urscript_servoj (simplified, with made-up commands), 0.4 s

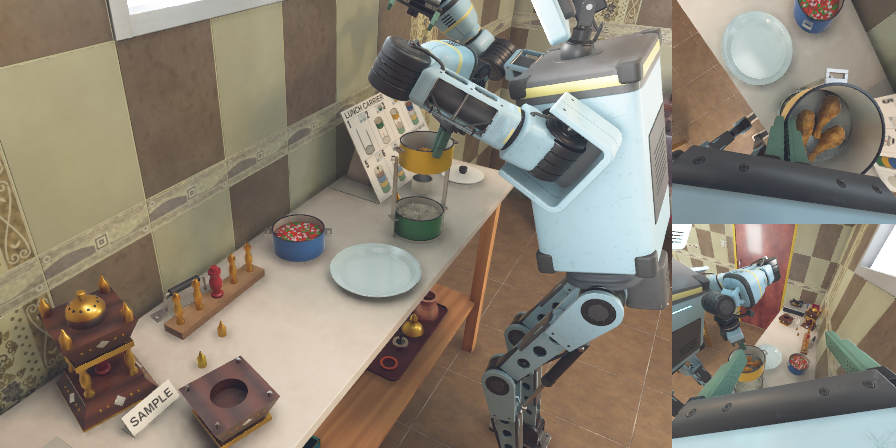R joints 102 23 -31 66 -56 94 -68, 529 -108 546, -21 94 -27, 87 31 40, 110. L joints 136 24 -101 131 -80 89 149, 334 103 273, 22 20 -95, 70 -71 1, 3. Torso joints 466. Base. Camera -143 1324 846, 46 -72 -52, -84 -54 0
right: servoj([1.7777, 0.4080, -0.5337, 1.1589, -0.9826, 1.6436, -1.1826])
right: rq_move(0)
left: servoj([2.3675, 0.4126, -1.7577, 2.2934, -1.4023, 1.5563, 2.5986])
left: rq_move(247)
set_torso([0.466])
set_base([0.000, 0.000, 0.0000])

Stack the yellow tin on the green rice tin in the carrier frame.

left: servoj([2.3530, 0.4116, -1.7703, 2.3043, -1.4306, 1.5450, 2.6138])
left: rq_move(254)
set_base([0.000, 0.000, 0.0001])
